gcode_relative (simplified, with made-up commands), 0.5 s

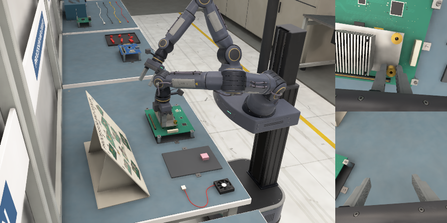R 544 -237 116, 60 22 -77, 34 -94 0, 78. L 560 118 66, 0 0 -100, 0 100 0, 16. Base. Camera 957 1341 908, -28 -81 -52, -95 32 0

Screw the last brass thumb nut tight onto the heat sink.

T1 G91 G1 X0.0 Y0.4 Z0.1
T2 G91 G1 X-0.1 Y0.7 Z-0.8 A0.0 B0.0 C1.8 S31.5
